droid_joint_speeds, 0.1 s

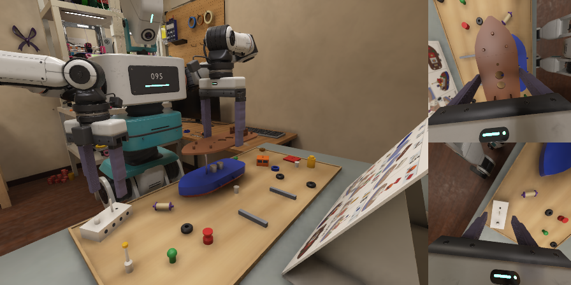R joints 122 70 -122 129 -83 82 -58, 343 -293 919, 0 0 -100, 92 40 0, 70. L joints 111 9 -100 83 -69 86 -21, 459 -6 999, 1 0 -100, -100 3 -1, 109. Torso joints 338. Base. Camera 837 -449 1161, -65 70 -29, 74 67 -3

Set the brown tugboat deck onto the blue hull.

[0.00, -0.01, 0.00, -0.01, 0.01, 0.00, 0.00, 0.46, 0.24, 0.08, 0.20, 0.64, 0.19, 0.02, 0.58, 0.22, -0.001, 0.000, 0.000, 0.00]
